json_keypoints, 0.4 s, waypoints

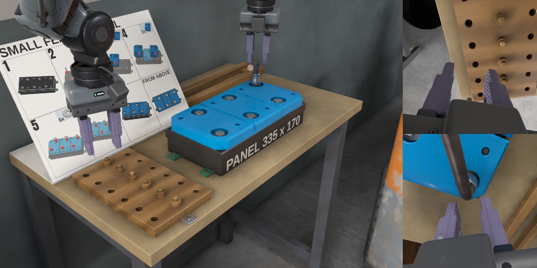R 232 -199 134, 0 0 -100, 86 51 1, 28. L 205 315 112, 0 0 -100, -34 -94 0, 40. Base. Camera -400 700 511, 60 -64 -48, -74 -68 -1
{"right": {"points": [231.8, -199.7, 253.6, 211.7, -211.6, 133.5, 253.1, -187.1, 133.7]}, "left": {"points": [205.0, 315.2, 232.0, 194.8, 287.1, 112.0, 215.4, 343.4, 112.0]}, "base": [0.0, 0.0, 0.000]}

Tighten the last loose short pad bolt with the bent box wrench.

{"right": {"points": [203.1, -232.5, 263.2, 194.9, -238.0, 143.2, 212.1, -227.6, 143.2]}, "left": {"points": [205.0, 315.5, 232.2, 194.8, 287.4, 112.1, 215.4, 343.7, 112.2]}, "base": [0.0, 0.1, 0.000]}
